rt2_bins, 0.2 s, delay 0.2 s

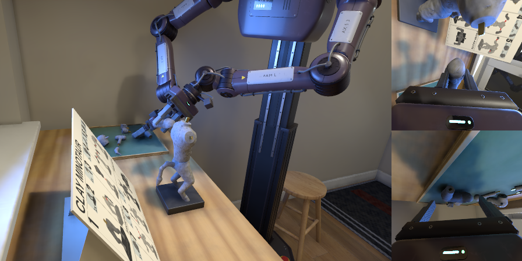R 277 -439 46, 17 -75 -64, 98 22 0, 107. L 445 -176 186, 67 -29 -69, 66 -18 73, 32. Base. Camera 1006 368 474, -76 -55 -36, -61 79 8

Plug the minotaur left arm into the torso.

0 128 128 128 128 128 128 7 129 131 131 153 124 115 255 128 128 128
